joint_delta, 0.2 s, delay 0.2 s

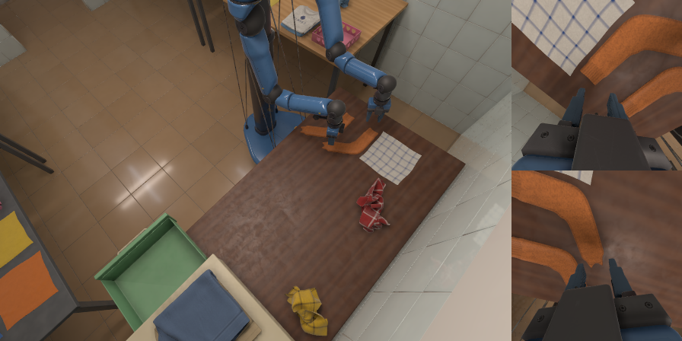R joints -13 8 102 1 -104 -13, 488 -120 100, 9 4 -99, 43 -90 0, 44. L joints -12 21 84 0 -100 -44, 568 108 101, 9 -2 -100, -83 -55 -6, 44. Torso joints 720. Base. Camera 766 -811 1232, -35 25 -90, 71 70 -8

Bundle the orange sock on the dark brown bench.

R489515446497509477500 L491540403489531364500 B500500500
